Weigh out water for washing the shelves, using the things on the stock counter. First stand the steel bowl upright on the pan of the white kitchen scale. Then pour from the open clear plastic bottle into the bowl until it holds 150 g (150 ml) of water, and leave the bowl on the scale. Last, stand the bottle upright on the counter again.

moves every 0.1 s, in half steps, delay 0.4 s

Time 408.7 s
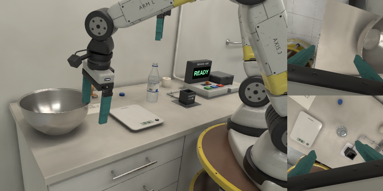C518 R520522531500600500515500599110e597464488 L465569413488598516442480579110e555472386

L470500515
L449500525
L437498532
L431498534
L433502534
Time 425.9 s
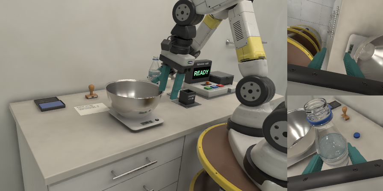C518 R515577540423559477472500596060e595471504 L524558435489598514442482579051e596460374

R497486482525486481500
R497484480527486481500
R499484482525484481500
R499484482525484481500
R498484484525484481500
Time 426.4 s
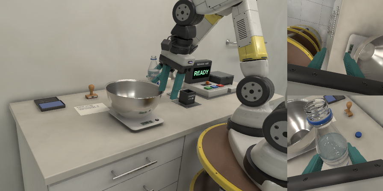C518 R514575537432570479463491592060e598468498 L524558435489598514442482579051e596460374

R499484482525484481500
R498484484525484481500
R498482484527486479500
R498482484527486479500
R498482484525484481500
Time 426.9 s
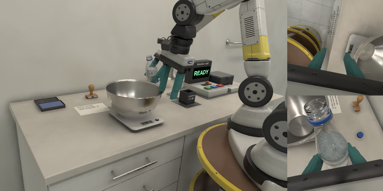C518 R513572532449585490447478582060e602464490 L524558434489598514442482579051e596460374

R498482486525484481500
R498484488527486479500
R500488490529490479500
R502490496531494483500
R504492502532496485500
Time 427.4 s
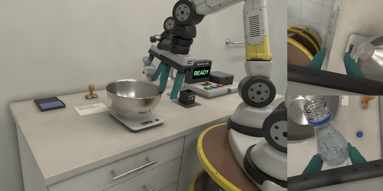C518 R512568528469595507429472565060e602463484 L524558434489598514442482579051e596460374

R506494504533498483500
R506496506532500485500
R506496504528500487500
R506494502522500489500
R506494502516500492500
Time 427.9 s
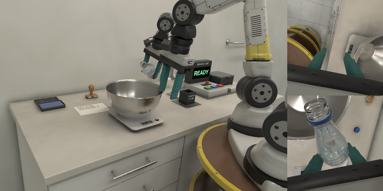C518 R512566527483594530420469552060e599463482 L524558434489598514442482579051e596460374

R504496502512500494500
hold
hold
hold
R502496500502500500500
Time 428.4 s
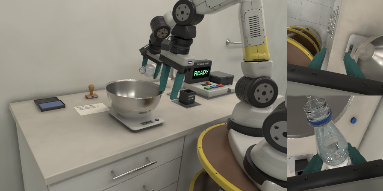C518 R513565528493585552417466544060e593463479 L524558434489598514442482579051e596460374

hold
R504496498
R504496498506500496500
R504496500510500494500
R502496500508500496500
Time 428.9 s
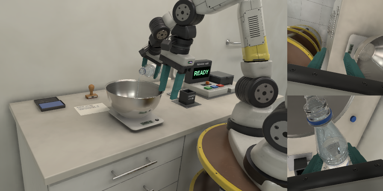C518 R512565529494584554416466543060e592463479 L524558434489598514442482579051e597460374

hold
hold
hold
hold
hold
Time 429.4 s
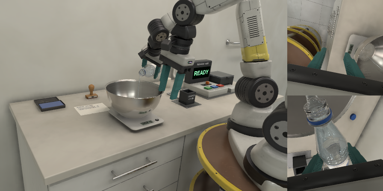C518 R513565529496581558415466541060e590464478 L524558434489598514442482579051e596460374

hold
hold
R502498498
hold
hold
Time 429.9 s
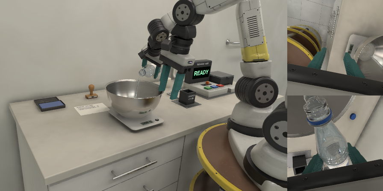C518 R513565529496581559415466541060e590464478 L524558434489598514442482579051e597460374

hold
hold
hold
R502496500502500500500
R502496500504500500500
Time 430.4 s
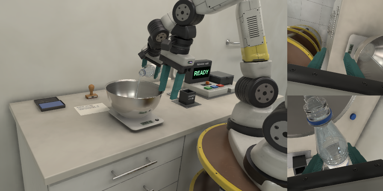C518 R513565529496581559415466541060e590464478 L524558434489598514442482579051e597460374

hold
hold
hold
hold
hold
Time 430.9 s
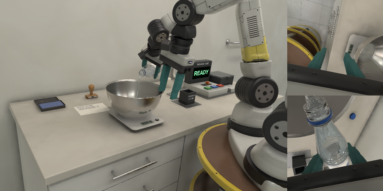C518 R513565529496580560415466541060e590464478 L524558434489598514442482579051e597460374

hold
hold
hold
hold
hold
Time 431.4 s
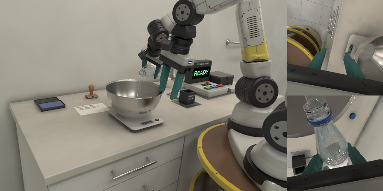C518 R513565529496580560415466540060e590464478 L524558434489598514442482579051e597460374

hold
hold
hold
hold
hold
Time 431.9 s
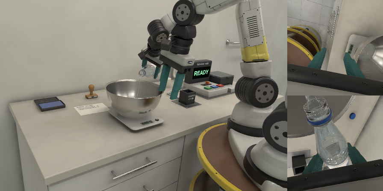C518 R513565529496580560415466540060e590464478 L524558434489598514442482579051e597460374

R504496498502500498500
R504496500504500498500
hold
hold
hold
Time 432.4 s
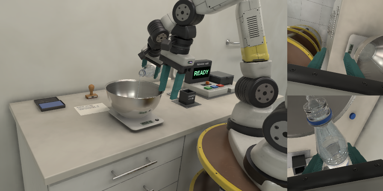C518 R513565529496580560415466540060e590464478 L524558434489598514442482579051e597460374

hold
hold
hold
hold
hold
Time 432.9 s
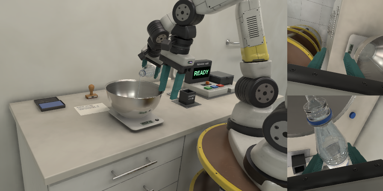C518 R513565529497579561415466540060e590464478 L524558434489598514442482579051e597460374

hold
hold
hold
hold
hold
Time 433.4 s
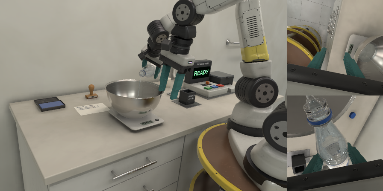C518 R513565529497579561415466540060e590464478 L524558434489598514442482579051e597460374

hold
hold
hold
hold
hold
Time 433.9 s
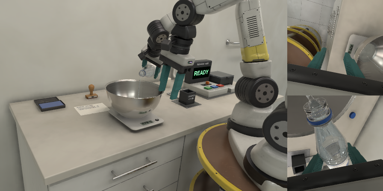C518 R513565529497579561415466540060e590464478 L524558434489598514442482579051e597460374

hold
hold
hold
hold
hold
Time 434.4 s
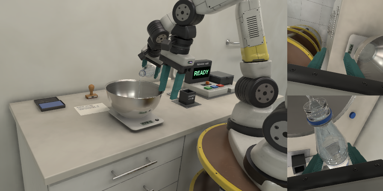C518 R513565529497579561415466540060e590464478 L524558434489598514442482579051e597460374

hold
R502498498498500500500
R500500496488500506500
R500500492476500511500
R500500492472500513500
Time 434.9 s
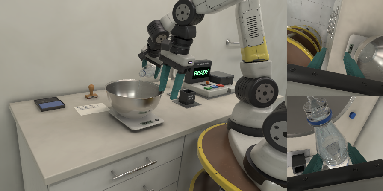C518 R513565529497579561415466540060e590464478 L524558434489598514442482579051e597460374

R500500492472500513500
R498500492472500513500
R498498492472500513500
R498498492472500513500
R498496492474500513500
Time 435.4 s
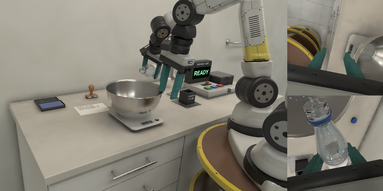C518 R513566528490588546418467546060e596463480 L524558434489598514442482579051e597460374

R500496496484500510500
hold
hold
hold
hold
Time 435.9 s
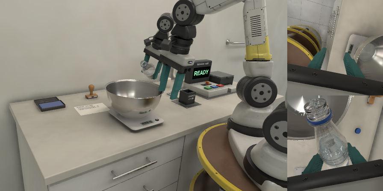C518 R512566526479595521422471555060e600463483 L524558434489598514442482579051e596460374

hold
R502498500498502502500
R504502502492506506500
R506504506488508510500
R506506508484510514500
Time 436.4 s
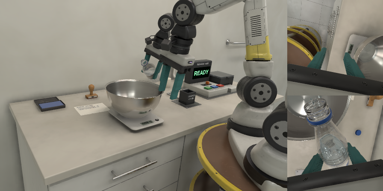C518 R512566526478596520422471555060e601463483 L524558434489598514442482579051e596460374

R506508510479512517500
R506510512477514519500
R506508512477514519500
R506508512477514519500
R506508512477514519500
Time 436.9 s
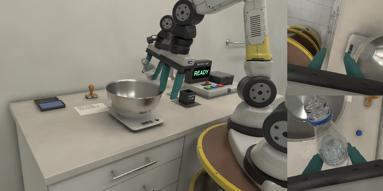C518 R512567528472595512427471562060e602463484 L524558434489598514442482579051e596460374

R506508510477514519500
R506508510477514519500
R506508512477514519500
R506508514475514519500
R506506514475514519500
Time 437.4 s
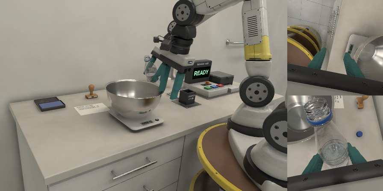C518 R513571531455589495442475577060e602463488 L524558434489598514442482579051e596460374

R506506512477514519500
R506506512477514519500
R508506512477514519500
R508506512479514517500
R506512510486510514500
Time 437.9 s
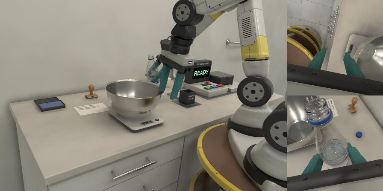C518 R514574535438577483457485589060e600466494 L524558434489598514442482579051e596460374

R504522506490506510500
R502530502494504506500
R502532500496502502500
R502530498
R502524498
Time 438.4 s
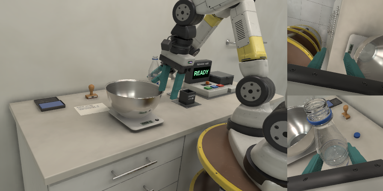C518 R515577539424561478470497595060e596470503 L524558435489598514442482579051e596460374

R504514496
R504502498
hold
hold
R502504498500500500540
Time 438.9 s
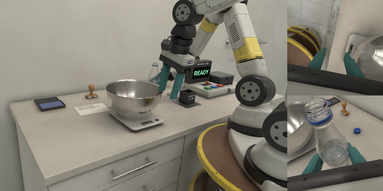C518 R515585540422558477472500596060e591474509 L524558435489598514442482579051e596460374

R502502498500500500540
R502504498500500498540
R504502498500500500540
R504502498500500500540
R502500498500500500537
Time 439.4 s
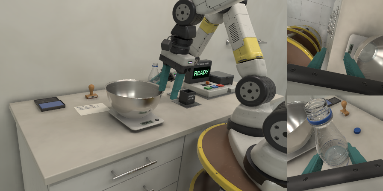C518 R515585540422558477472500596060e591475509 L524558434489598514442482579051e596460374

hold
hold
hold
hold
R508494500
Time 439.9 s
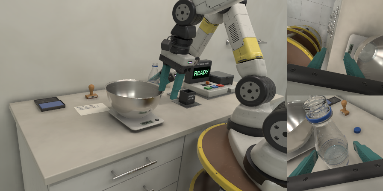C518 R515586540422558477472500596100e591475509 L524558435489598514442482579051e596460374

R520484505
R538470509
R554458512
R562450514
R564444516
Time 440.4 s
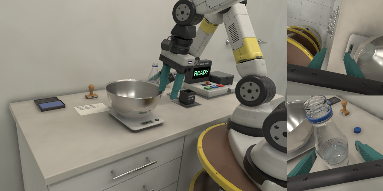C518 R515586540422558477472500596109e592475509 L524558435489598514442482579051e596460374

R562440516
R556440514
R546448509
R532460505
R518476503
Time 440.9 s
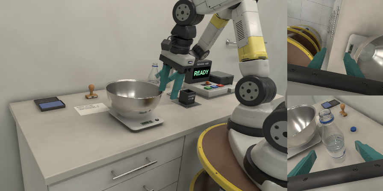C518 R531572545422558477472500596109e604468501 L524558434489598514442482579051e596460374

R508490500
hold
hold
hold
hold
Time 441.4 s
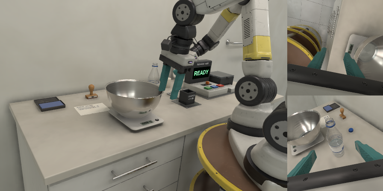C518 R540562547422559477472500596109e609466497 L524558434489598514442482579051e596460374

hold
hold
hold
hold
hold
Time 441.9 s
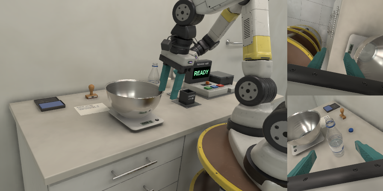C518 R540562547422558477472500596109e609466497 L524558435489598514442482579051e596460374

hold
hold
hold
hold
hold
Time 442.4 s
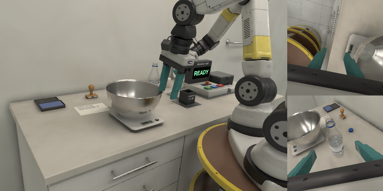C518 R540562547422558477472500596109e609466497 L524558435489598514442482579051e596460374

hold
hold
hold
hold
hold
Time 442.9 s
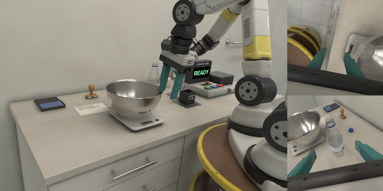C518 R540562547422558477472500596109e609466497 L524558435489598514442482579051e596460374

done
